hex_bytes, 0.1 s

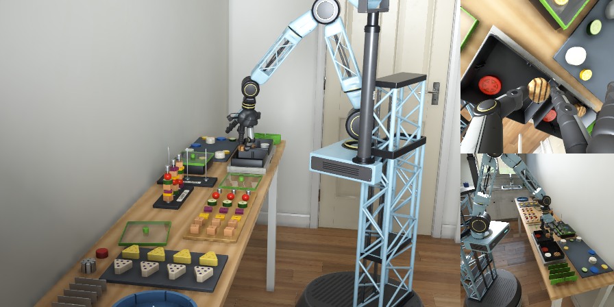R 68 709 2683, -8 98 17, -41 -19 89, 40, tips 0 -28 176, 30 126 155, 0 36 192, -30 126 155. Base. Camera 1688, 0 27 96, 100 0 0

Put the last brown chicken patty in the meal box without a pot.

7F47E68707DB8137E7D50800800800800800800800800800800800800800800800
